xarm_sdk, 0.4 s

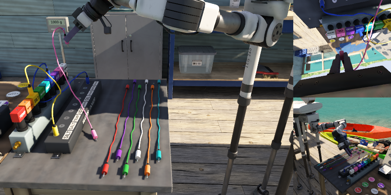R 864 -288 245, 71 -20 -67, 27 96 1, 12. Base. Camera 862 699 479, -26 -85 -46, -95 30 -1
arm.set_servo_cartesian([863.5, -288.2, 245.4, 179.3, 47.7, 163.6])
arm.set_gripper_position(94)
base.move(0.0, 0.0, 0.0)

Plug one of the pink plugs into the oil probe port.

arm.set_servo_cartesian([910.9, -292.5, 196.6, 179.7, 52.7, 160.5])
arm.set_gripper_position(3)
base.move(0.1, 0.0, 0.0)
